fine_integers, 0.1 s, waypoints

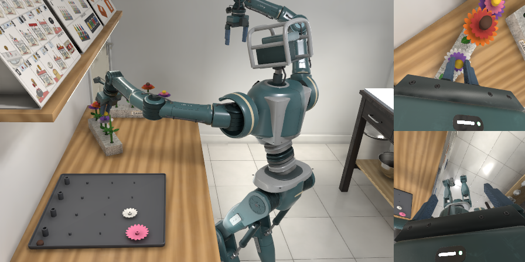R 396 -132 485, 0 0 -100, 0 -100 0, 110. L 647 464 175, 43 4 -90, 11 -99 1, 21. Base. Camera -841 1236 899, 66 -61 -45, -66 -75 4
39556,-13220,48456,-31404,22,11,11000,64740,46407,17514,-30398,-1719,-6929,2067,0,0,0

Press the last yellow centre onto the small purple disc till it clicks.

39524,-13237,48451,-31403,21,10,11000,65045,46444,16760,-30349,-1678,-7005,82,-46,26,2
